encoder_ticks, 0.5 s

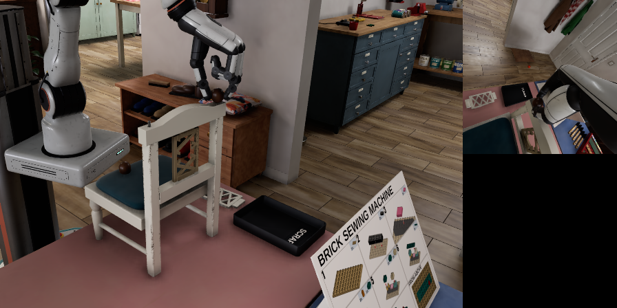R joints 28 12 74 5 84 -79, 635 -174 1145, 0 -1 -100, 92 39 0, 10, tips 19 46 177, 22 91 178, 10 63 98, -14 58 88, -31 58 79. Torso joints 410. Base. Camera 955 -1099 1460, -26 86 -44, 95 31 5
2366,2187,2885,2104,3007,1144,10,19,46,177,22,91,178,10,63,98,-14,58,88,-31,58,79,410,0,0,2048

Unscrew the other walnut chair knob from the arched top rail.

2366,2187,2885,2104,3006,1144,0,19,58,174,24,79,175,10,63,98,-14,58,88,-30,58,79,410,0,0,2048
